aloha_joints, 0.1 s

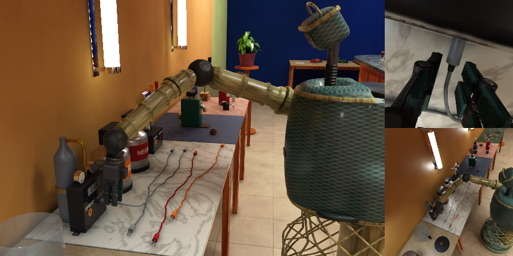R joints 113 -7 48 68 -53 -60 64, 848 212 76, 10 -1 -99, -11 -99 0, 30. Torso joints 595. Base. Camera 400 1463 722, 11 -95 -28, -99 -12 0
[1.980, -0.126, 0.834, 1.185, -0.917, -1.048, 1.120, 0.27, 0.595, 0.000, 0.000, 0.000]

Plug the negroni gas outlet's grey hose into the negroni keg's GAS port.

[2.032, -0.106, 0.836, 1.257, -0.905, -1.044, 1.205, 0.27, 0.594, 0.000, 0.000, 0.000]
